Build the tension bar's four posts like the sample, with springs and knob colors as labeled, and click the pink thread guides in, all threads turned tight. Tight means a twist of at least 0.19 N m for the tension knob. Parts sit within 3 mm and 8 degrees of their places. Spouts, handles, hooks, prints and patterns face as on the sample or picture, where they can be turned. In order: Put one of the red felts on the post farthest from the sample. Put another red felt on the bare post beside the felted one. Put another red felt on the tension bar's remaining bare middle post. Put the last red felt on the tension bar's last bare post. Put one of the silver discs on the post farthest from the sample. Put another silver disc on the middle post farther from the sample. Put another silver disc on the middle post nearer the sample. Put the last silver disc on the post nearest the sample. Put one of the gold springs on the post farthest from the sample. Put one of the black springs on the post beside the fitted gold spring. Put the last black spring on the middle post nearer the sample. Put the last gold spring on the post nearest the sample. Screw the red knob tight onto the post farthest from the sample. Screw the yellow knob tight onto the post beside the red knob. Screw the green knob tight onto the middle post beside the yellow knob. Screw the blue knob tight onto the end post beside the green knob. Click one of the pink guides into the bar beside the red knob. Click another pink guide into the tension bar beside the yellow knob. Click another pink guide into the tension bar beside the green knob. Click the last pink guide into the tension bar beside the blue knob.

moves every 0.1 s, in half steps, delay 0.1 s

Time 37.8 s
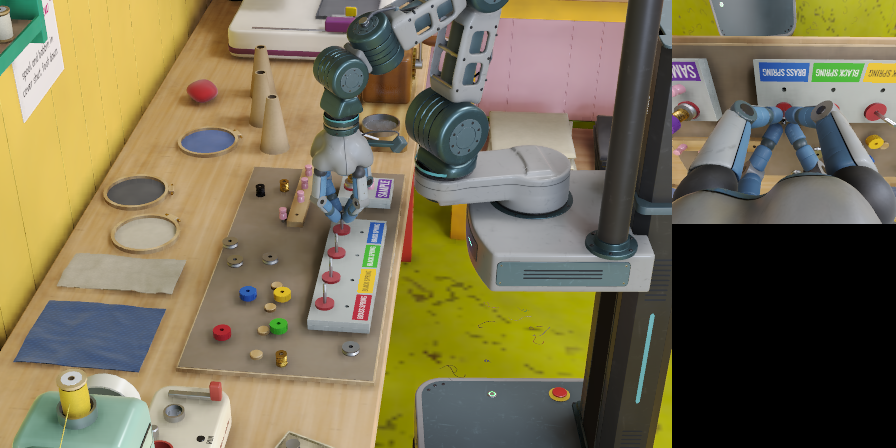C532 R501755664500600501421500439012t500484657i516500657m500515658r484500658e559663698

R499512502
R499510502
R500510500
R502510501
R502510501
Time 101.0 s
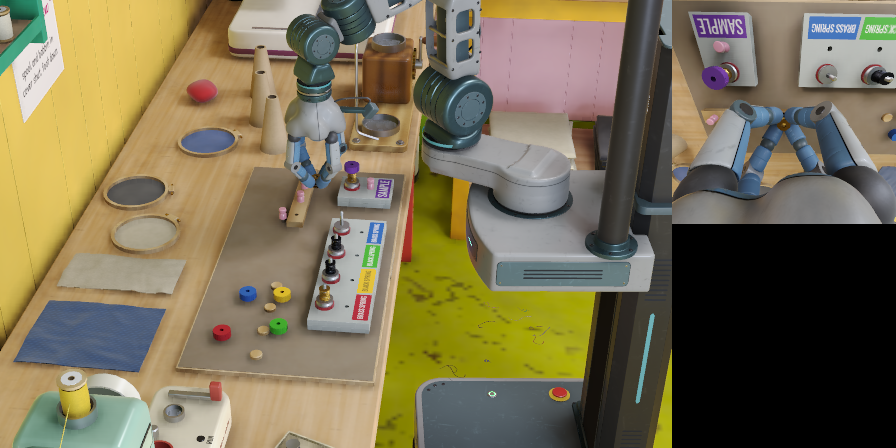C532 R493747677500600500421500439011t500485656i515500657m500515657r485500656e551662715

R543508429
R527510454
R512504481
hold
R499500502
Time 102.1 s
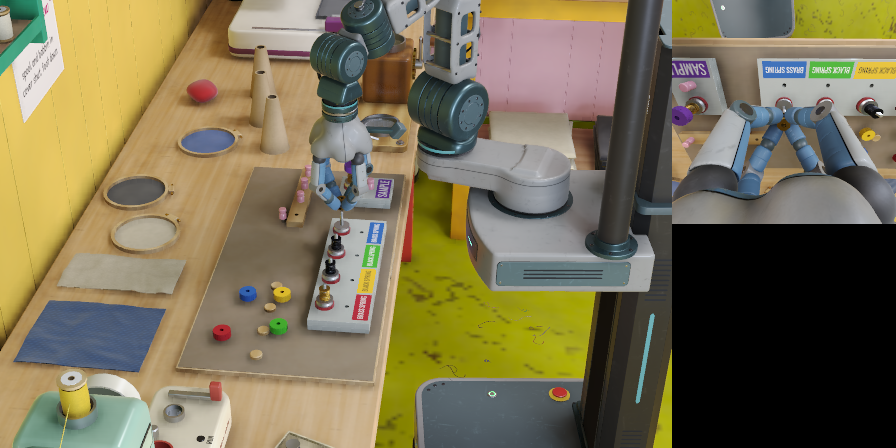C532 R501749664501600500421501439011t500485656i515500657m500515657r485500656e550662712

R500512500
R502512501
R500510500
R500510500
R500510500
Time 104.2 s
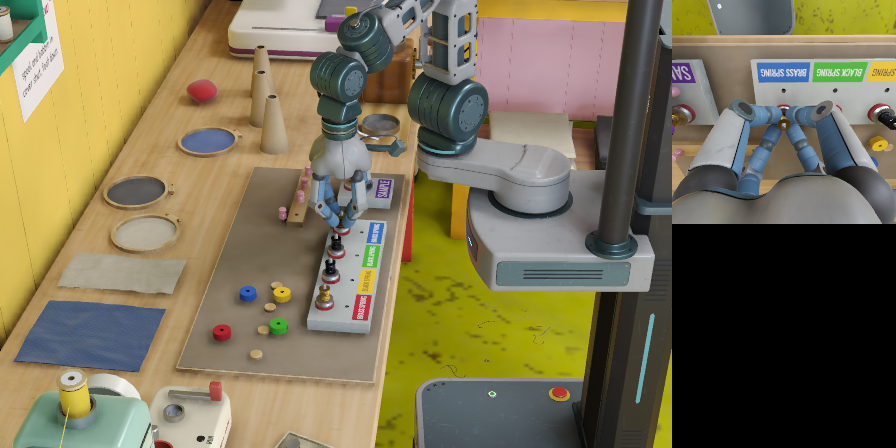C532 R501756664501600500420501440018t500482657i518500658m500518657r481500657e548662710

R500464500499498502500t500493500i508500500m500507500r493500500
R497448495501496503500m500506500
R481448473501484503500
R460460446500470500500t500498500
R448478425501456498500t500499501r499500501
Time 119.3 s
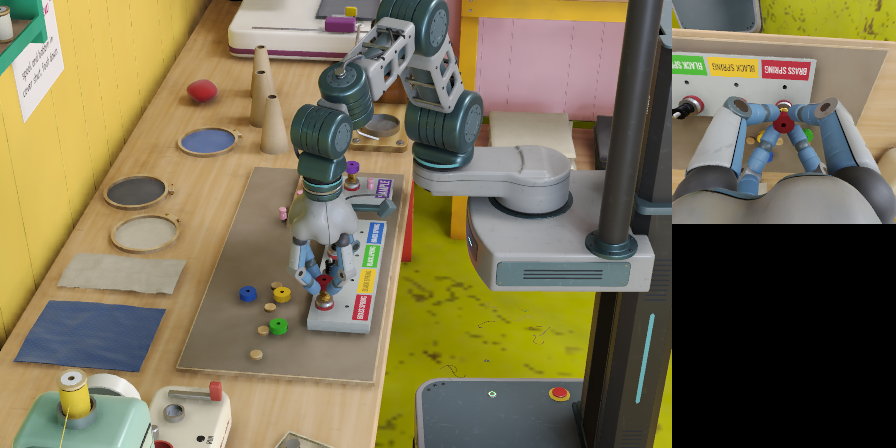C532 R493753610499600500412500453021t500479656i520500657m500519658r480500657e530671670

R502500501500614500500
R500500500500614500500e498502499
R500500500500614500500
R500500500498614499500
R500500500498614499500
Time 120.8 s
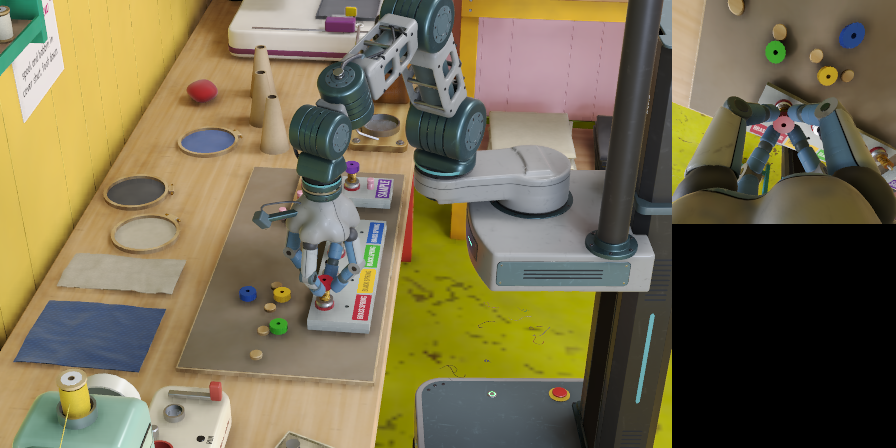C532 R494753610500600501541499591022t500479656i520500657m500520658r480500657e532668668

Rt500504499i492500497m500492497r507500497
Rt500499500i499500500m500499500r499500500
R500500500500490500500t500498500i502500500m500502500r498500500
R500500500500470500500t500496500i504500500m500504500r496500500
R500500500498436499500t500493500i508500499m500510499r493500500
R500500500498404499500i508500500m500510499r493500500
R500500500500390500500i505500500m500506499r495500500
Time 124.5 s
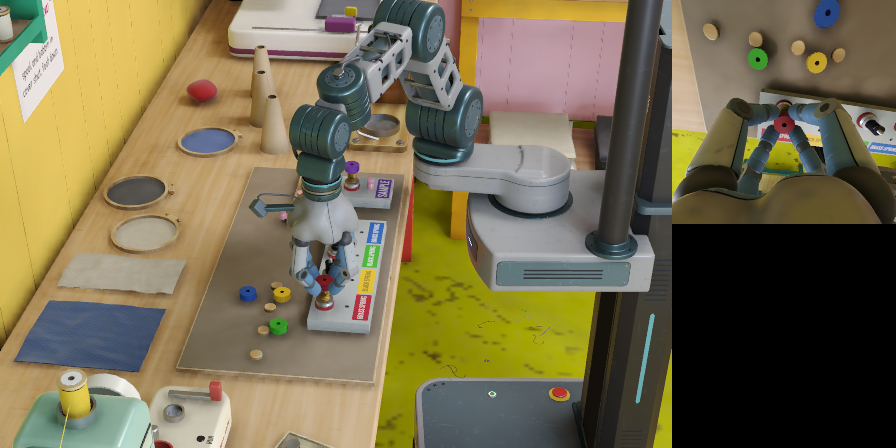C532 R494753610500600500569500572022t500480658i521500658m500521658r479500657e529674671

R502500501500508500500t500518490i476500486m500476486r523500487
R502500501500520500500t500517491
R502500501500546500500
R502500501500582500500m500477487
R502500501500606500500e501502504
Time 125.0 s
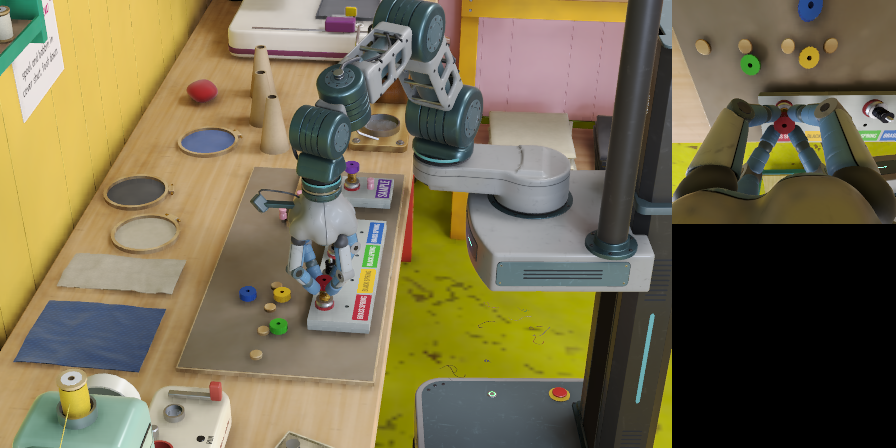C532 R493753610500600500589500545020t500481657i520500657m500520657r480500657e529673671

R502500501500614500500
R502500501500614500500
R502500501500614500500
R502500501500614500500
R502500501500614500500
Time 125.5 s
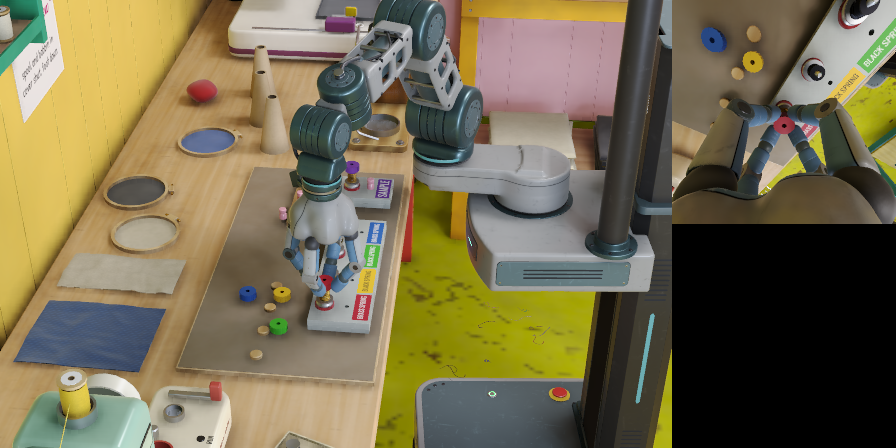C532 R494753610500600500584500446020t500481657i520500657m500520657r480500657e529673671

R501500498500614500500
R501500498500614500500
R501500498500614500500
R501500498500614500500
R501500498500614500500
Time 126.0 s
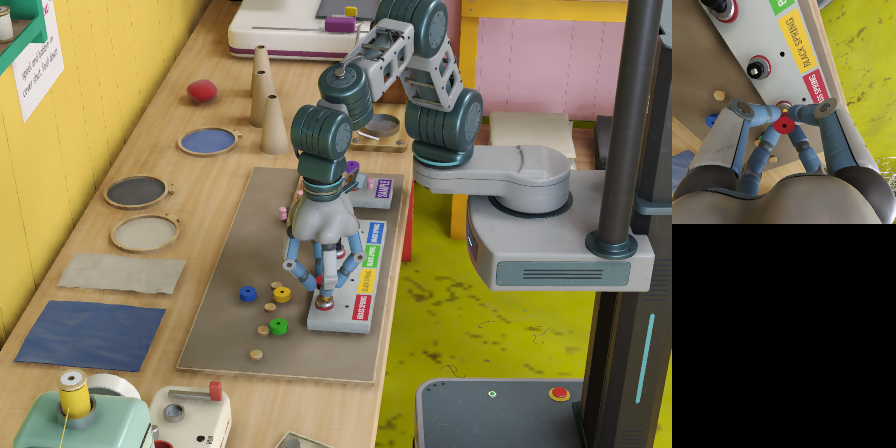C532 R494753610500600500496500400020t500481657i520500657m500520657r480500657e530672670

R501500498500614500500e499504502
R500500500498614499500
R500500500498614499500
R500500500500614500500
R500500500500614500500
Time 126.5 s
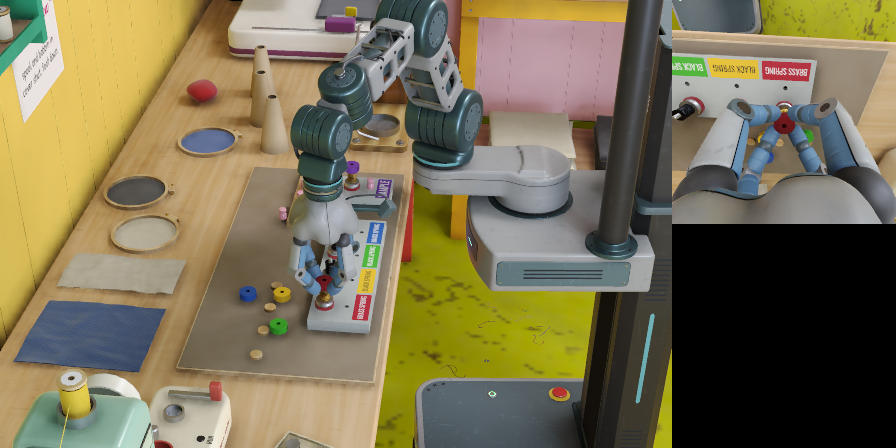C532 R494753610500600500412500453020t500481657i520500657m500520657r480500657e530671670

R500500500500614500500
R500500500500614500500
R500500500500614500500
R500500500500614500500
R500500500500614500500
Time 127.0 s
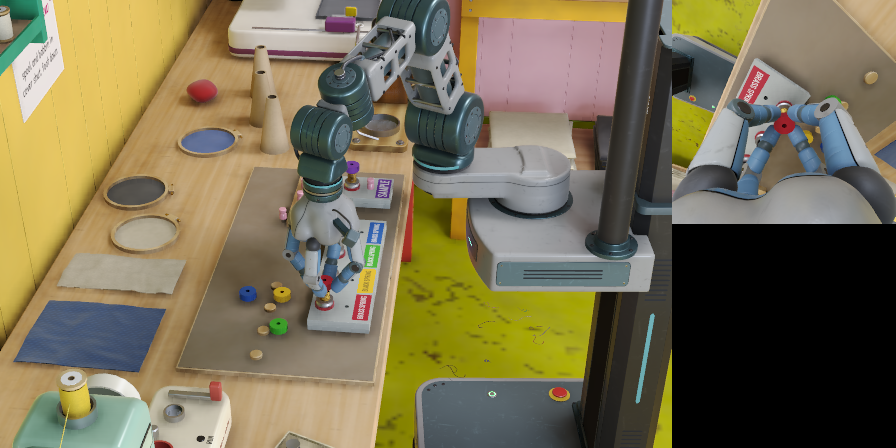C532 R494753610500600500415500552020t500481657i520500657m500520657r480500657e530670669

R500500500500614500500
R499500502500614500500
R499500502500614500500e500500500
R500500500500614500500
R500500500500614500500
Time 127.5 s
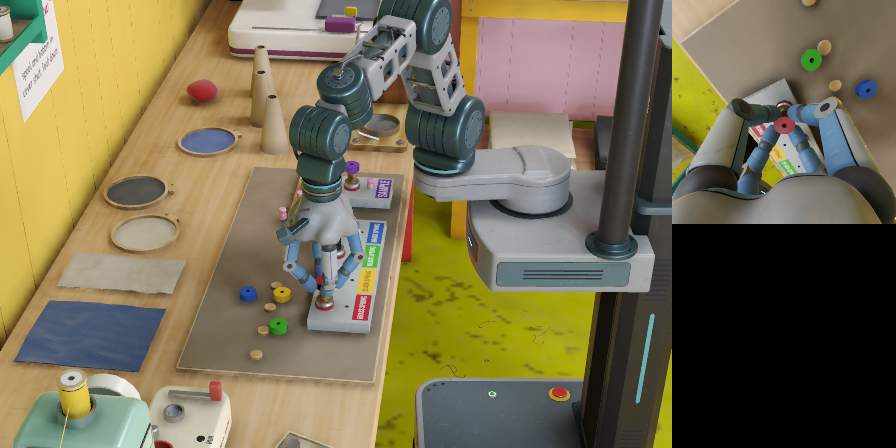C532 R494753610500600500501500600020t500481657i520500657m500520657r480500657e531669668

R502500501500590500500
R502500501500546500500
R502500501500514500500
hold
R500500500500498500500
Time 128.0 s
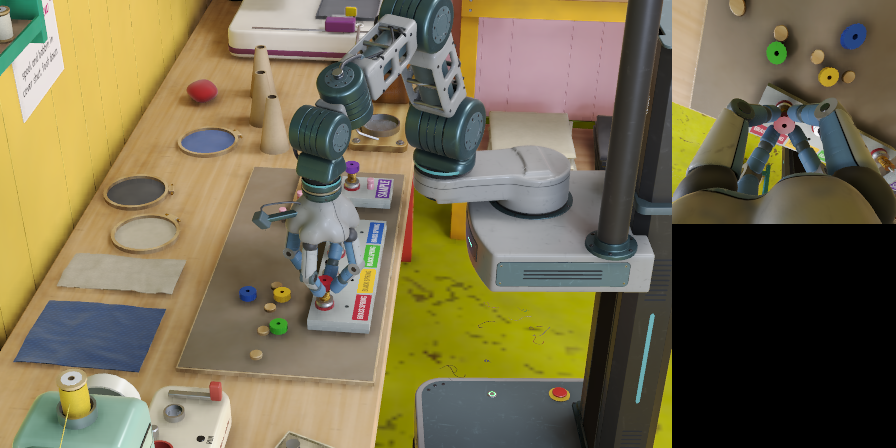C532 R494753610500600500541500591020t500481657i520500657m500520657r480500657e531669668

hold
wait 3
R502500501500502500500t500508496i488500494m500488494r512500494
R501500503t500499500i499500500m500499500r499500500
R501500503500486500500t500498500i502500500m500502500r498500500
R501500503500462500500t500496500i504500500m500504500r496500500
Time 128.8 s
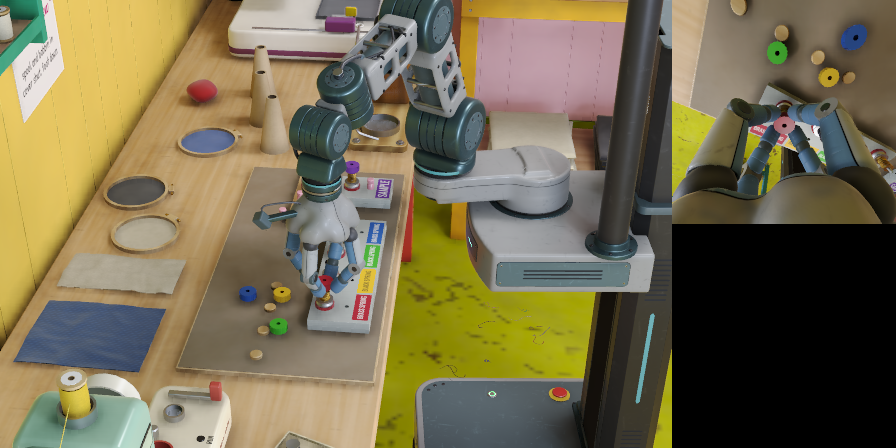C532 R494753610500600500539500592023t500479658i521500658m500521657r479500657e531669668

R500500500500428500500t500491500i508500500m500509500r491500500
R500498500500402500500t500501500i500500499m500496501r503500501
R500498500500390500500t500501500i499500500m500496500r504500501
R500498500500394500500t500501500i499500500r505500500
R500500500500432500500i501500500m500494499r506500499
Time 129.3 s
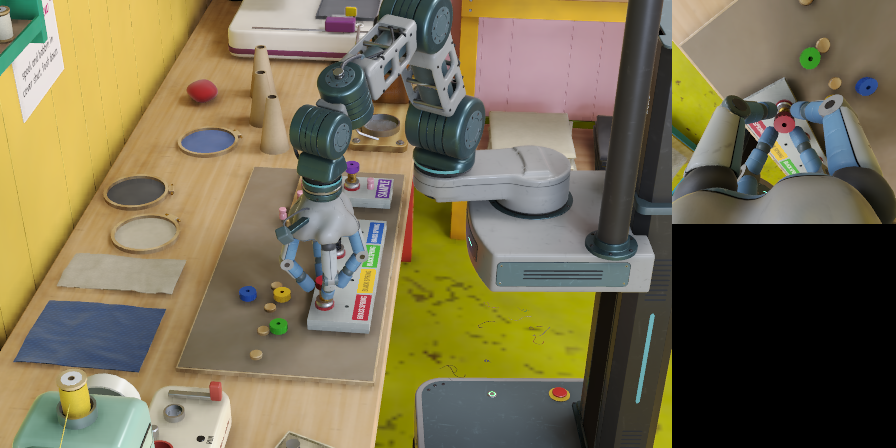C532 R494753610500600500464500593027t500476658i524500657m500522658r478500658e531669669

Rt500504499i496500499m500495498r506500498
R500500500500510500500t500512496i485500494m500485493r515500493
R500500500500534500500t500518492i476500488m500476486r523500487
R498500499500568500500m500476486r523500486
R498498499500590500500t500511494i482500490m500480489r520500489
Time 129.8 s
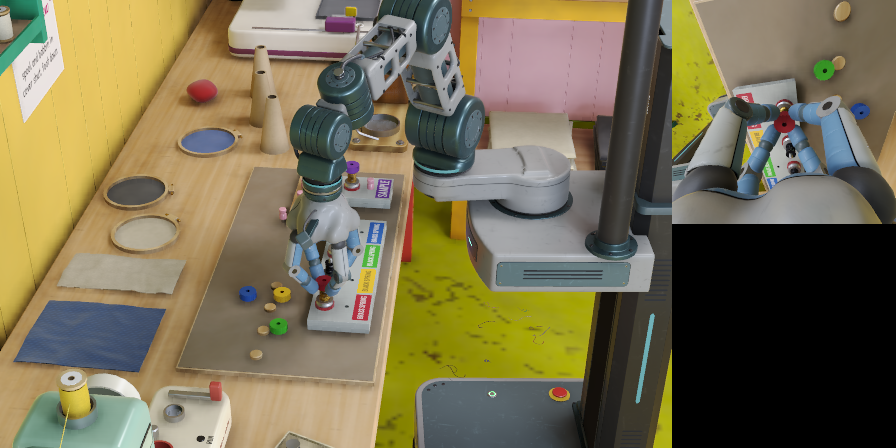C532 R494753610500600500461500592021t500480657i522500657m500520657r481500657e531669668

R498498499500568500500t500513493i479500489m500478488r521500488
Rt500515492i477500487m500475486r523500486
Ri476500487m500474485r525500486
hold
hold
R498498499500504500500t500508496i488500494m500487493r513500493
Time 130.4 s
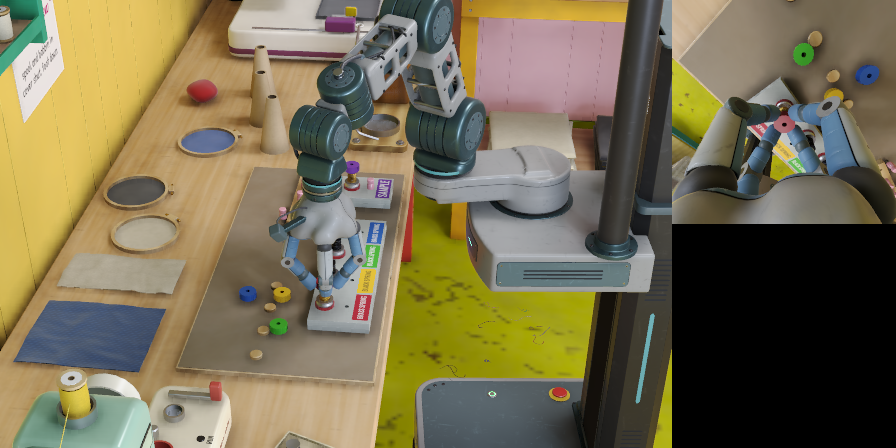C532 R494753610501600500497500600020t500480656i521500656m500519657r482500657e531669668

Rt500501500i501500500m500501500r500500499
Rt500498500i502500500m500502500r498500500
R500496500497496501500t500496500i504500500m500504500r496500500
R500492500500472500500t500494500i506500500m500506500r493500500
R500486500500444500500t500494501i505500501m500507500r493500500
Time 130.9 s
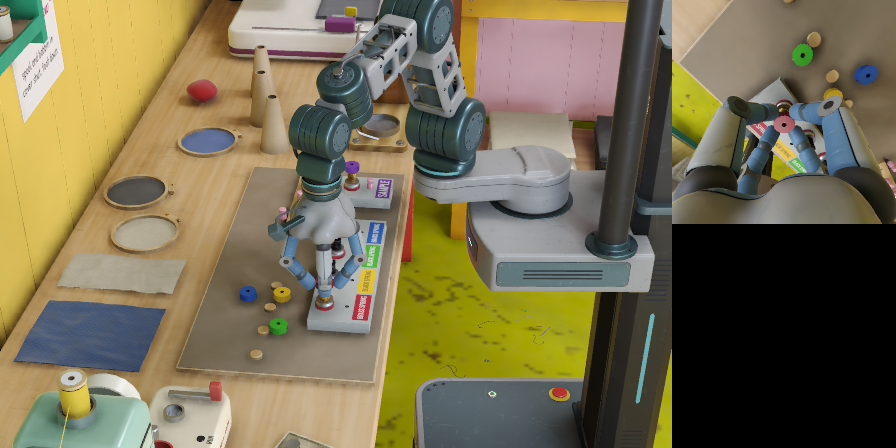C532 R494752610500600500494500600027t500477657i524500656m500523657r477500657e531669668

R500480500500418500500m500505500r495500500
R499472502500398500500t500500501i500500501m500501500r499500500
R491474508500390500500t500501500m500499500e492506512
R479480512500388500500
R468488522500388500500
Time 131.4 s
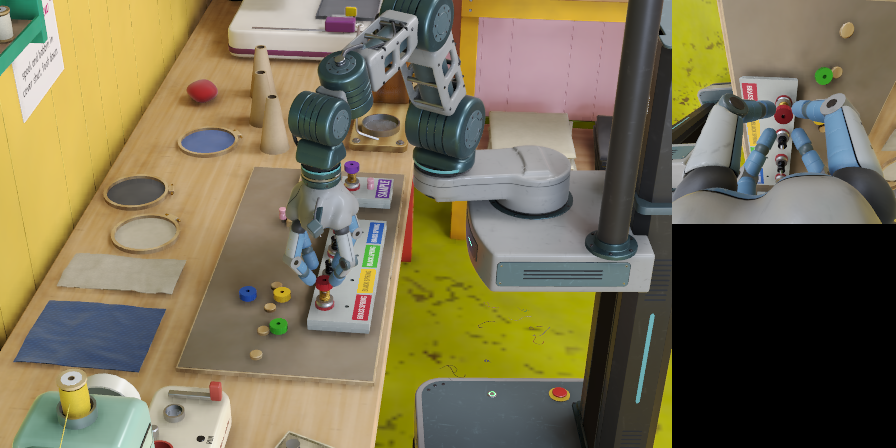C532 R492747611500600500422500563036t500473658i527500658m500528657r472500657e530669671

R466496523500388500500
R464502522500388500500
R463504524500386500500
R466504523500386500500
R468506522502388501500
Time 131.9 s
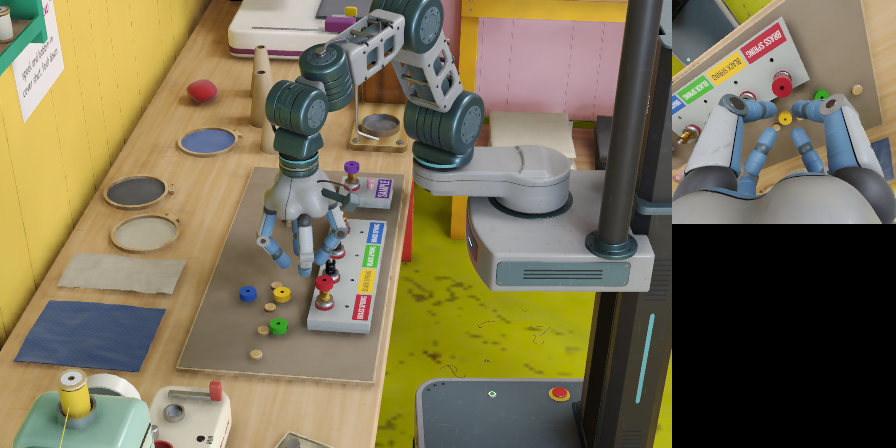C532 R483746617500600500406500465035t500473657i527500658m500527657r473500657e526671673

R471506518502388501500
R476506516500390500500
R482504511500406500500
R486502510500428500500
R494502505500458500500
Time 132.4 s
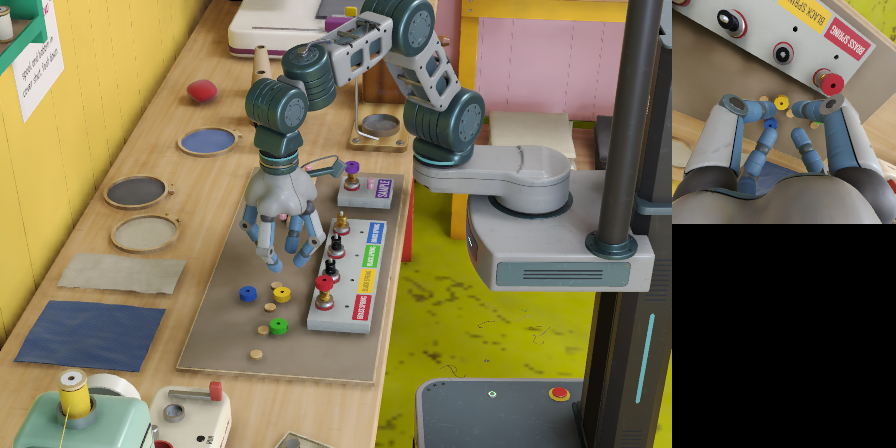C532 R477748621500600500472500404035t500473657i527500658m500527657r473500657e524673675

hold
R500500500
hold
hold
R500524500500498500500
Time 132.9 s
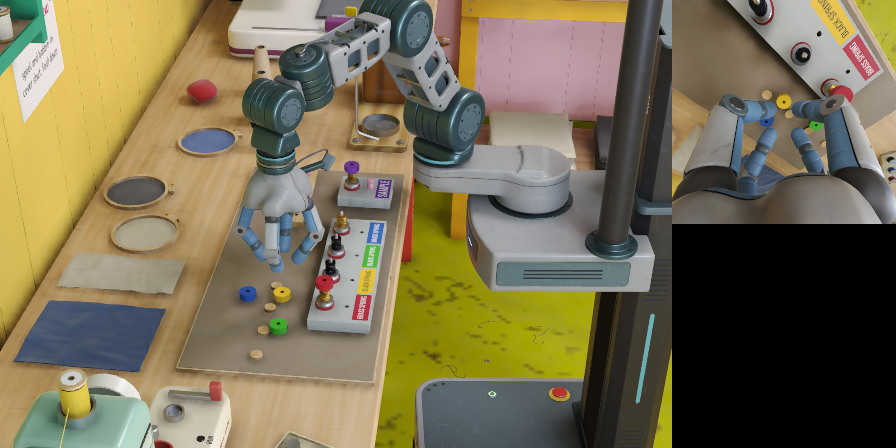C532 R476748621500600500484500401035t500473657i527500658m500527657r473500657e523673675

R500548500e494514500
R498562499500496500500e490518497
R498560499e491516495
R500546500
R500530500
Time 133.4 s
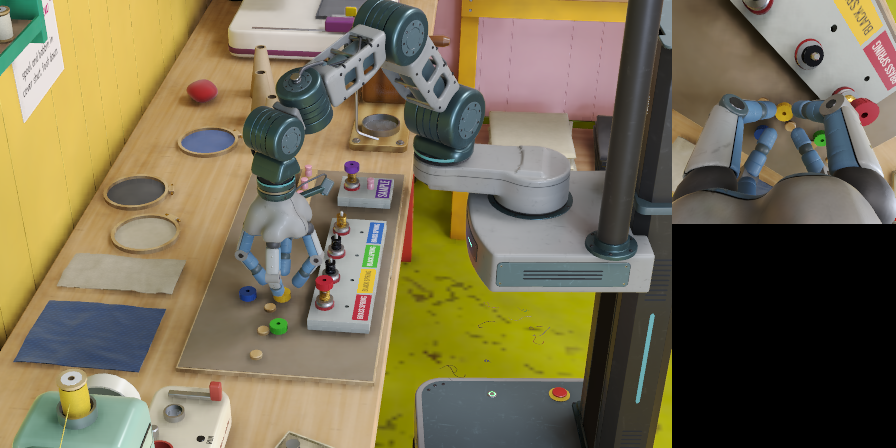C532 R476762621500600500486501401035t500473657i527500658m500527657r473500657e521676673

R500514500
hold
hold
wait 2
R500504500
R500508500
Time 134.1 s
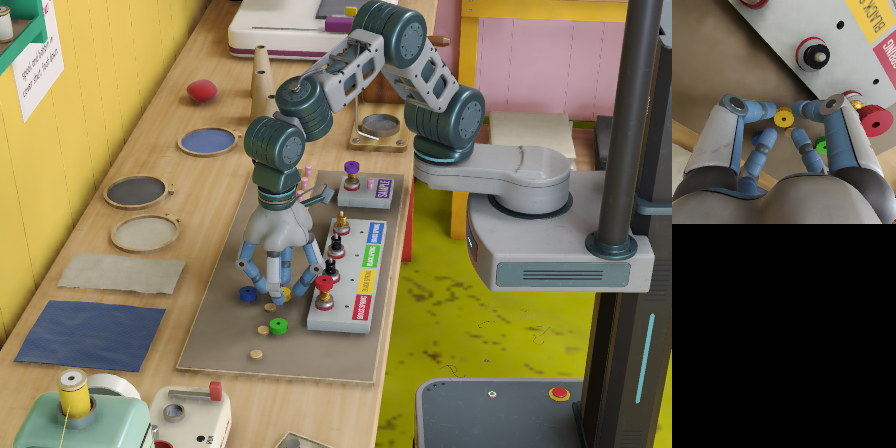C532 R476763621500600500486500401035t500473657i527500658m500527657r473500657e521677673

R500510500
R500510500
R501510503
R501510503
R500500500m500501501
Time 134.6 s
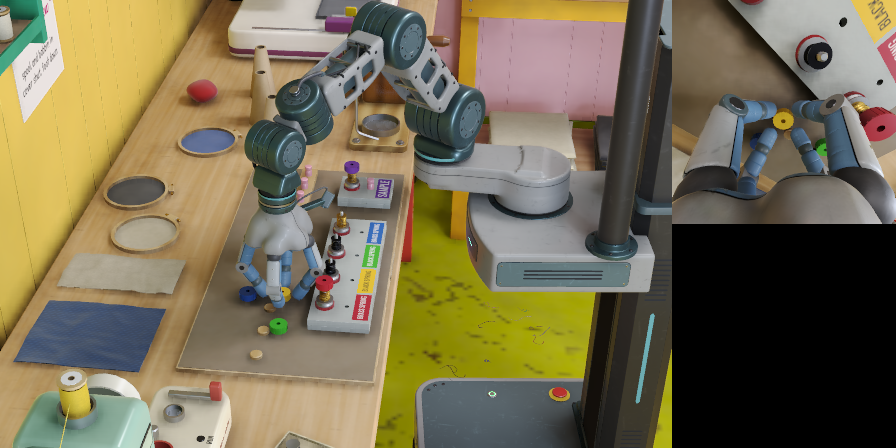C532 R476765621499600499486499401034t500473657i527500658m500526657r473500657e521677673

R499500502
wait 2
Rm500501501
Rm500501501
R501502503
R504502501
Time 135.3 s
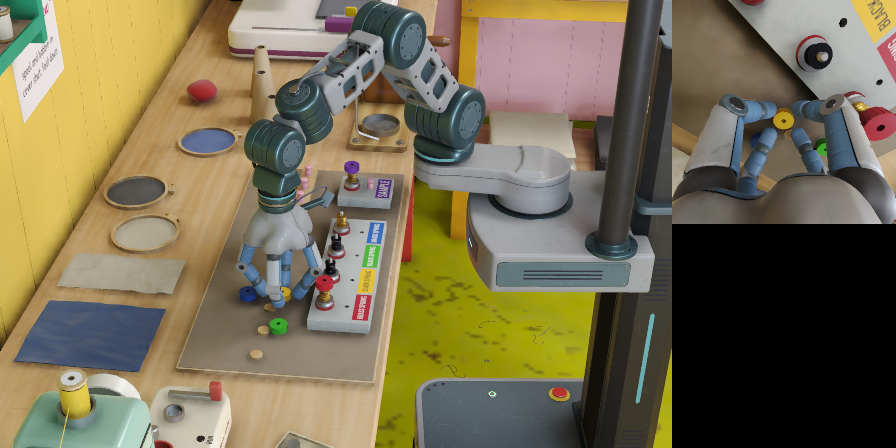C532 R476765621500600500486500401035t500473657i527500658m500527658r473500657e521677673

Rm500501501
R504504501
R504506501
R504508501
R500506500t500505500i495500500m500494500r504500500
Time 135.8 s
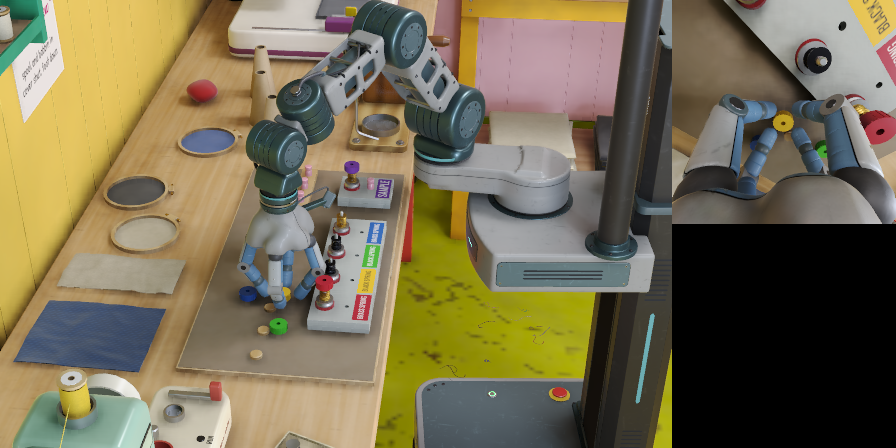C532 R477766621500600500486500401036t500473657i527500658m500528658r473500657e521677673

Rm500493499
R498500499t500505500i495500500m500493499r504500500
R498500499500498500500t500505500i495500500m500493499r504500500
R500500500500496500500t500501500i495500500m500499500r504500500
Ri495500500r500500501
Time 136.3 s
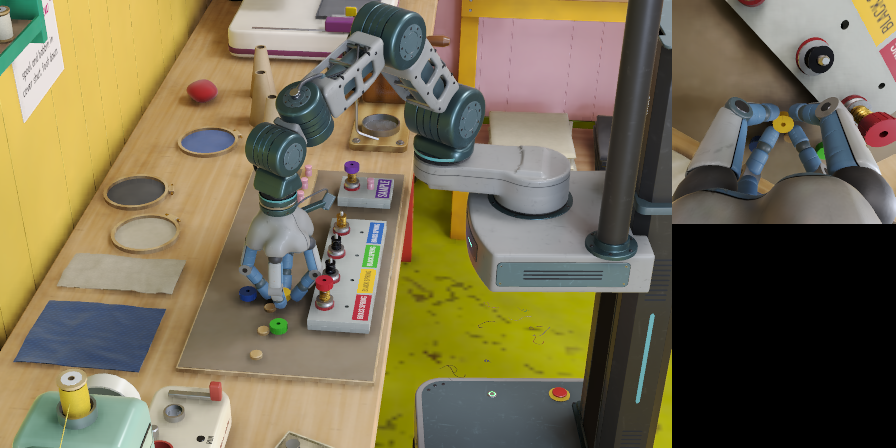C532 R476766621500600500488500401024t500479658i521500658m500522658r477500658e521677673

Rt500504498i496500498m500494497r504500498
Rt500509496i489500494m500486494r511500495
Rt500513494i483500490m500480490r518500490
Rt500513494i483500491m500480490r519500491
R500494500500482500500r518500491
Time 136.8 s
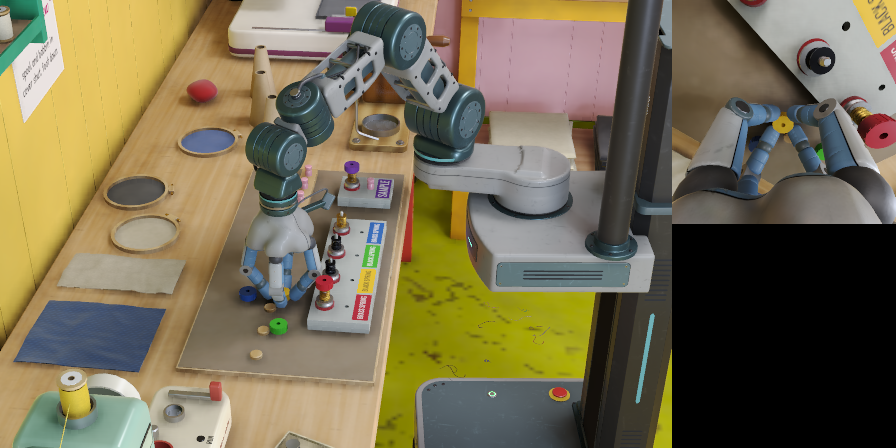C532 R476766621500600500488500401021t500480657i518500657m500520658r478500657e521677673

R500486500500458500500
R500474500500432500500
R502466501500410500500
R509458505500400500500
R519454508500398500500
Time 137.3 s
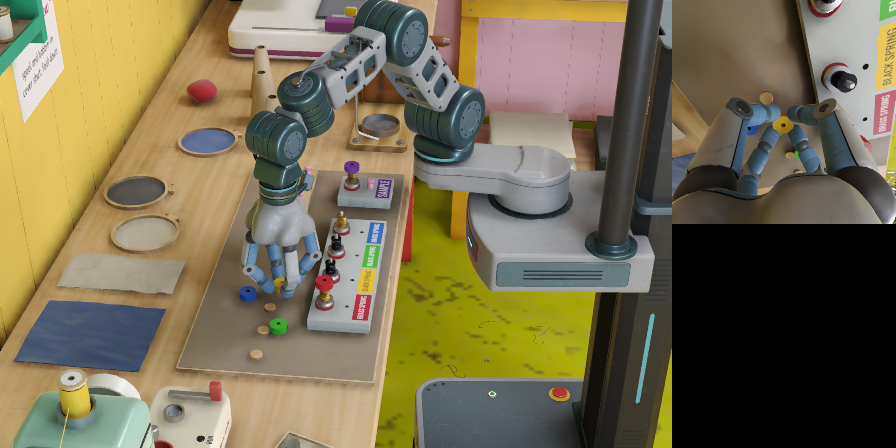C532 R477759621500600500550500414021t500480657i518500657m500520658r478500657e522676675

R530456511500398500500
R541462515500398500500
R547468517500398500500
R549474519500398500500
R549484519500398500500
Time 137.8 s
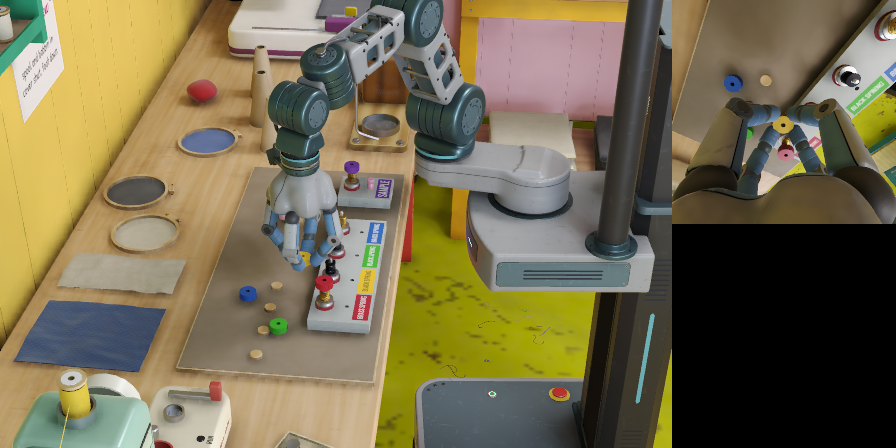C532 R488749625499600499599500489021t500480657i518500657m500520658r478500657e530670683

R545490516500398500500
R536498513500410500500
R524506510501426498500
R513508506501454498500
hold
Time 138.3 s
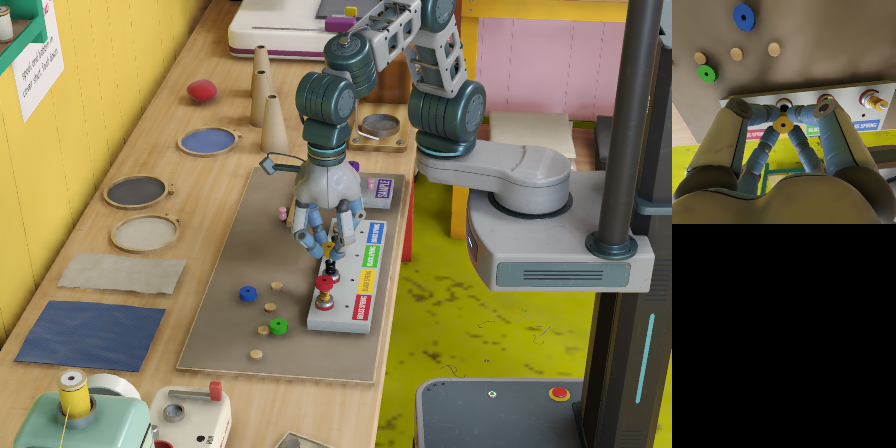C532 R496749628500600499582500558021t500480657i518500657m500520658r478500657e534668688

R501500498500496500500
hold
hold
R502500501
R505502497
R508504494
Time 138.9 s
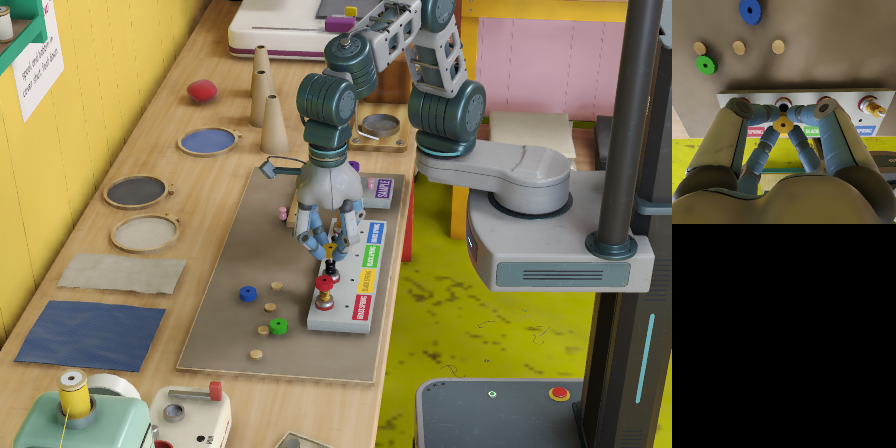C532 R496749628500600499581500559021t500480657i518500657m500520658r478500657e534668687

R509504492t500511495m499480490
R508504494m499480490
R506504495m499480490
R503506497m499481490
R503510499m499481490
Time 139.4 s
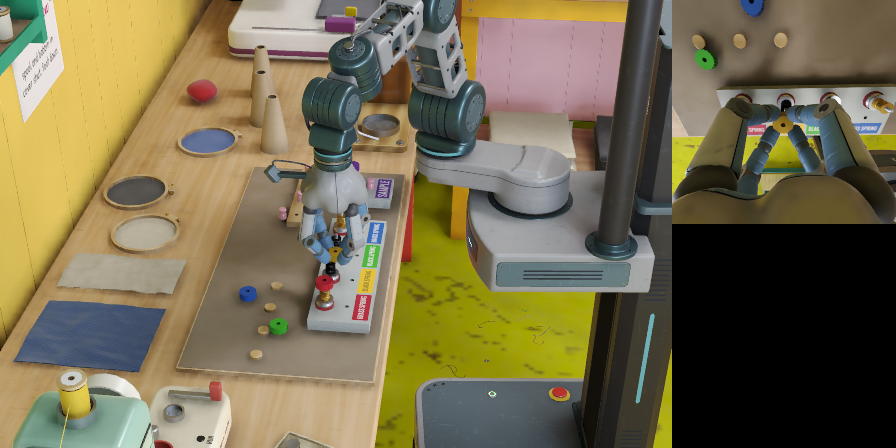C532 R498750627500600499581500559021t500480657i518500657m500520658r478500657e535668687

R500510500m498481490
R499508502m498481490
Rm498481490
R500500500m498481490
Rm498481490
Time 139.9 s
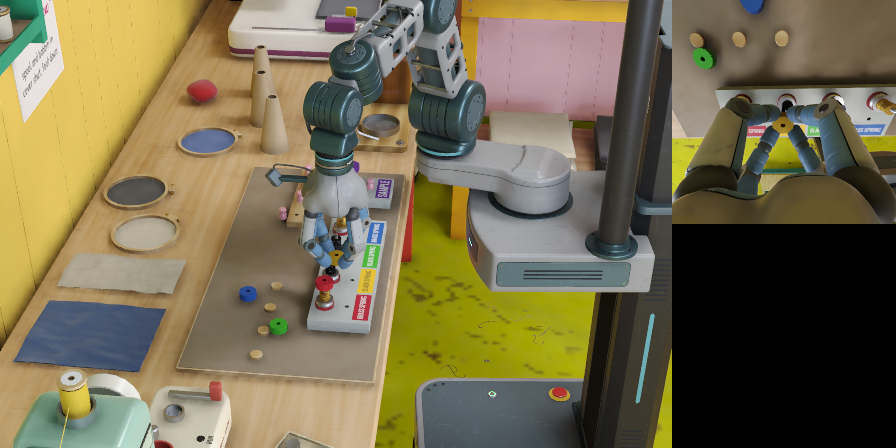C532 R498752626500600499581500559021t500480657i518500657m500520657r478500657e535668686

Rm498481490
Rm498481490
Rm498481490
Rm498481490
Rm498481490
R499500502500520500500i485500492m498482491r517500492
R499500502500546500500t500510495m498482491r516500492
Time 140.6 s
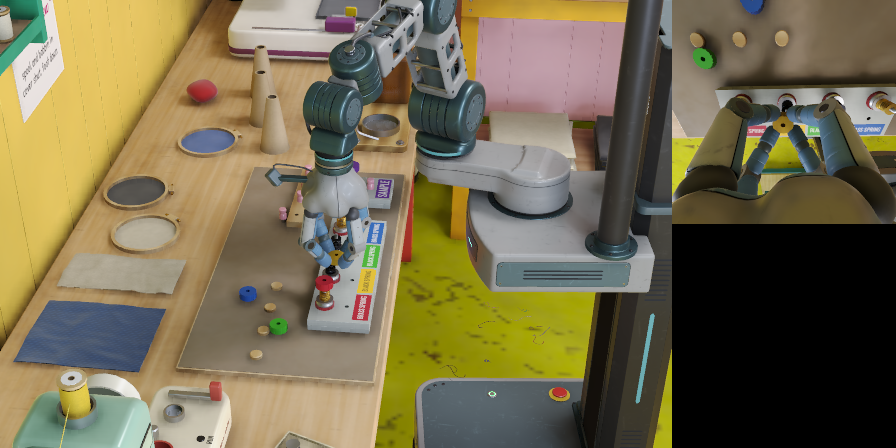C532 R498752626500600499584500555021t500480657i518500657m500520657r478500657e535668686

R499502502500576500500t500510496i486500493m498483491
R500502500500600500500m498483492
R500502500500610500500m498483492
R500502500500614500500m498483492
R500502500500614500500m498483492r515500493
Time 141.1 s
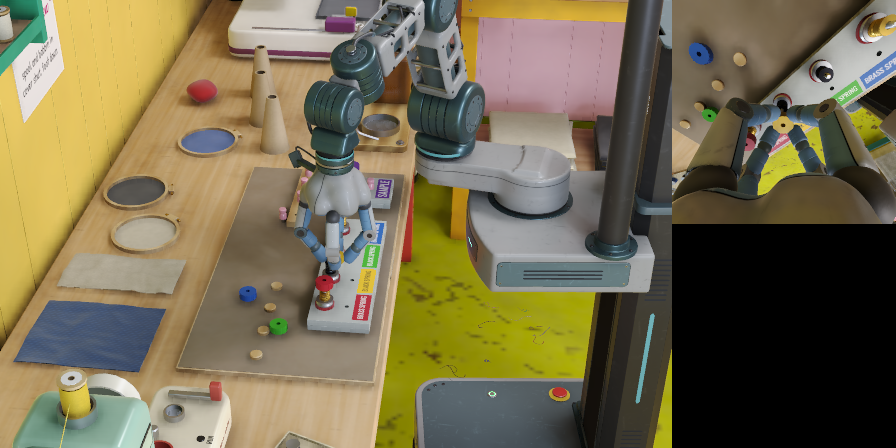C532 R498752626499600499596500471021t500480657i518500657m500520658r478500657e535667686

R499502502501614498500m498483492
R501502504501616498500i487500494m498483492
R503502505503616499500m497483492
R499502502501614498500m497483492
R497502503501614498500t499509496i487500493m497483491
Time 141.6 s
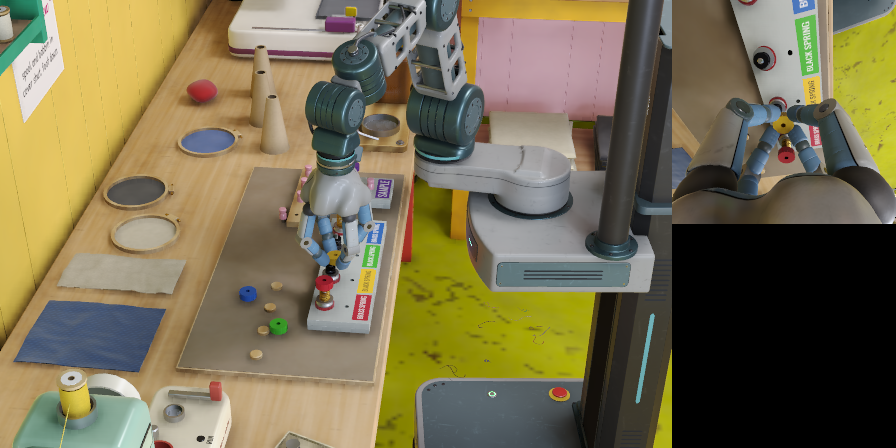C532 R498752626499600500524500403021t500480657i519500657m500520658r478500657e535667685

R498502506500616500500m497483491
R499502504502616501500m497483492e498504499
R499502504501616498500m497483492
R498502506501614498500m497483492
R497502503500614500500m497483492
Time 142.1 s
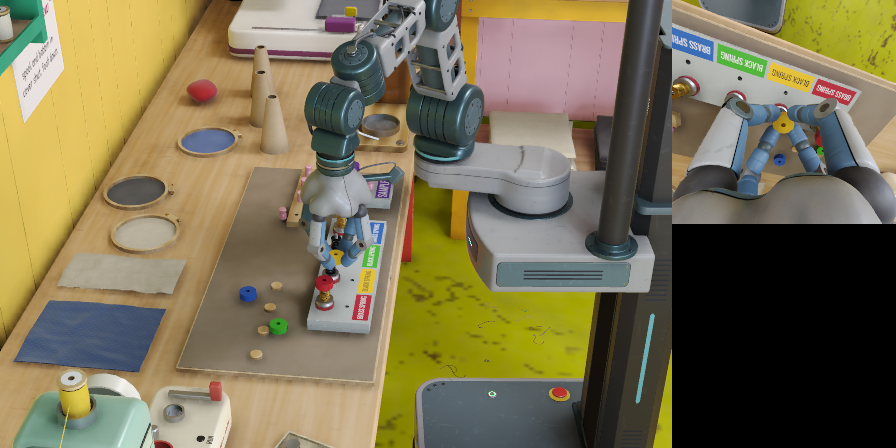C532 R498752626500600500428500431021t500480657i519500657m500520658r479500657e535667685

R497502503500616500500m498483492
R498502506500616500500m498483492
R497502503500616500500m498483492
R497504501500614500500m498484492
R499502504501614498500m498484492
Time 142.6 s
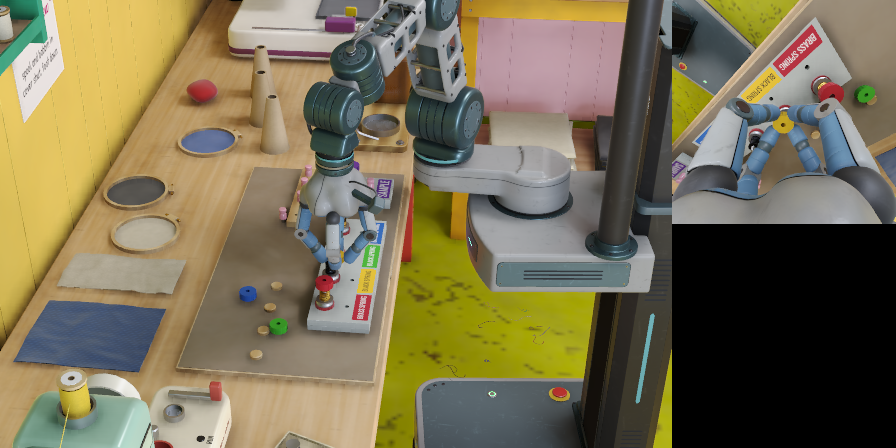C532 R498752626500600500404500528021t500480657i519500657m500520657r479500657e536666684

R498502506501616498500m498484492
R499504502500616500500m498484492
R499504502502614501500m498484492
R499502502500614500500m498484492e498502499
R498502499500614500500m497484492
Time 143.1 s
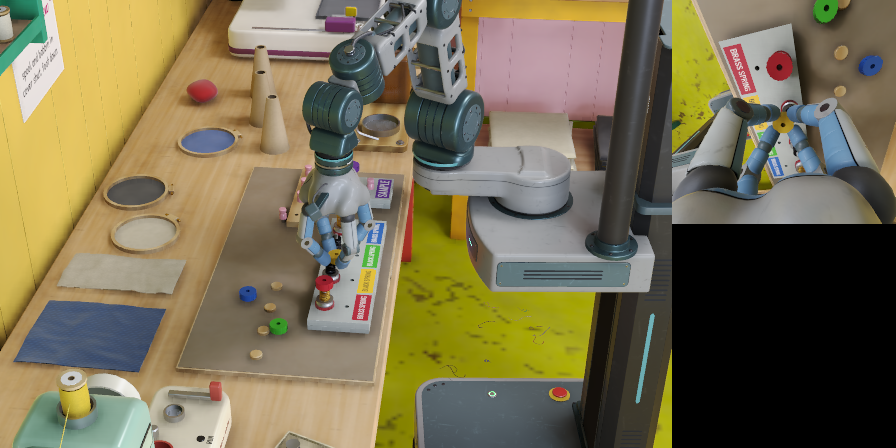C532 R498752626500600500476500597021t500480657i519500657m500520657r479500657e536665684

R499502502500614500500m497484492
R500504500500582500500m497484492
R499504502500536500500i487500494m497484492
R499502502m497484492
Rm497484492
